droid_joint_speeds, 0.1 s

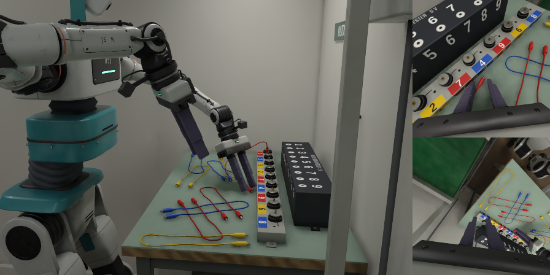R joints 114 71 -104 128 90 -70 29, 437 -236 1032, 37 20 -90, -48 87 0, 26. L joints 64 50 -87 97 62 -47 -163, 545 190 799, 39 -28 -88, -59 -81 -1, 37. Torso joints 379. Base. Camera 551 -1053 1251, -12 97 -22, 99 12 1

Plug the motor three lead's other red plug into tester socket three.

[0.00, 0.00, 0.00, 0.01, 0.00, 0.00, 0.00, 0.79, 0.01, -0.04, 0.00, -0.04, 0.07, -0.06, -0.01, 0.71, -0.001, 0.000, 0.000, 0.00]
